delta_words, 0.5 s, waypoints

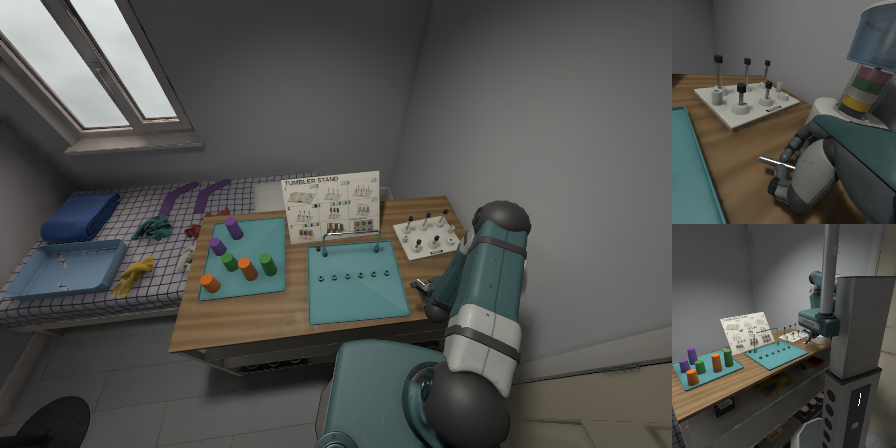R 352 925 400, -21 89 40, 83 -5 56, 0, tips 18 33 106, 19 54 108, 6 44 67. Base. Camera 959, 0 79 61, 100 0 0

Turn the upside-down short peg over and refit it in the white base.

R right 1 near 2 tipnear 10 ccw 15 tipright 10 close 1t500501499i500498499m500500500 B500500500
